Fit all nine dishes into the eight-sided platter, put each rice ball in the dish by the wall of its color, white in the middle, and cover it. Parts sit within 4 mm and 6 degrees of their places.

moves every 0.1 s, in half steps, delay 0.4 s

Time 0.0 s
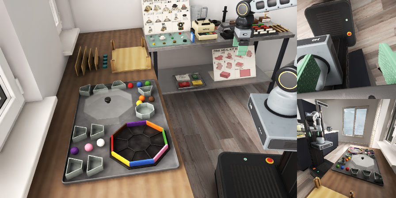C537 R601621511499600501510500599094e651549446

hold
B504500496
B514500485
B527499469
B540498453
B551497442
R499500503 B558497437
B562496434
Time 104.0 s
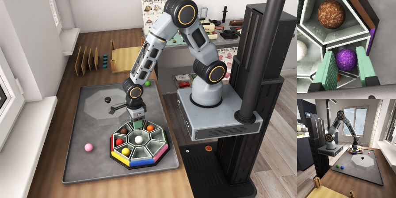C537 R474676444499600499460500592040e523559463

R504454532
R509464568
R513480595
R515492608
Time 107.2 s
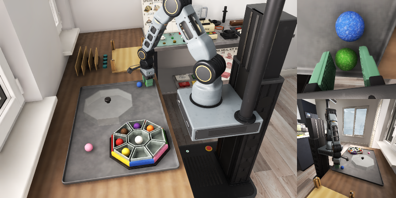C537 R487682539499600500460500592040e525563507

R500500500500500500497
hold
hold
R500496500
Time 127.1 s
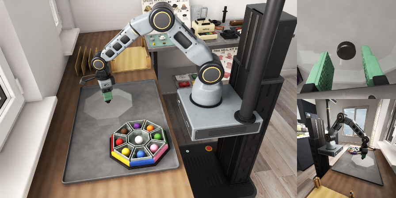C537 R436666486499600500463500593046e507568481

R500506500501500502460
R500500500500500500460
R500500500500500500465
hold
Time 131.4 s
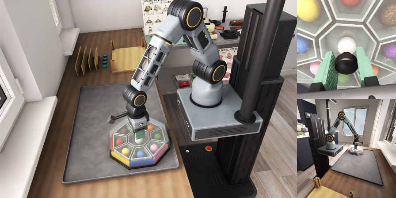C537 R477671423499600499461501592031e526559456

R500496500
R500472500
R498446501500500500503
R497430506
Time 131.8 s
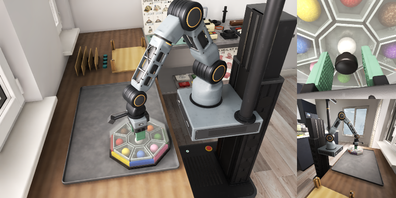C537 R477671423499600499462501592046e526559456

R491426514500500500518
R479434532
R464444551502500499528
R454454566
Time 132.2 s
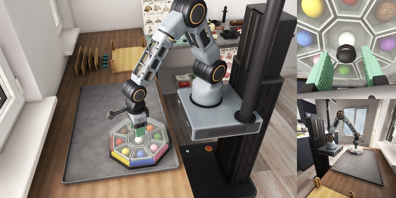C537 R477661424499600499462501592046e531556459

R451460570500500500521
R458470561
R467478548
R482488526
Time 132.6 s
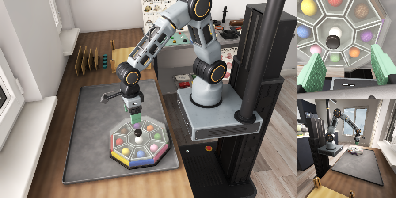C537 R470649434499600499461500592081e535553466

hold
hold
hold
hold
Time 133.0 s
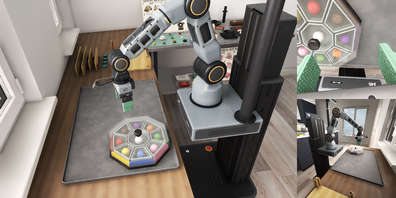C537 R463643444499600499462501592093e534553469

hold
hold
hold
hold
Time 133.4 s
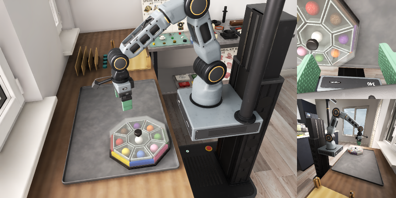C537 R463643444499600499461500592093e534553469

hold
hold
hold
hold
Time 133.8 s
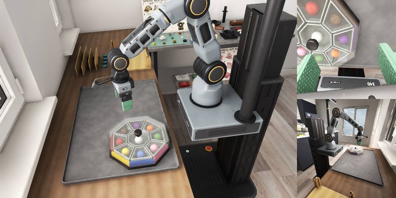C537 R463643444499600499461500592093e534553469

hold
hold
hold
hold
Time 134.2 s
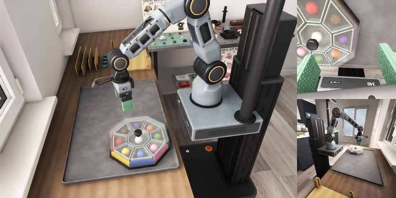C537 R463643444499600499462500592093e534553469

done
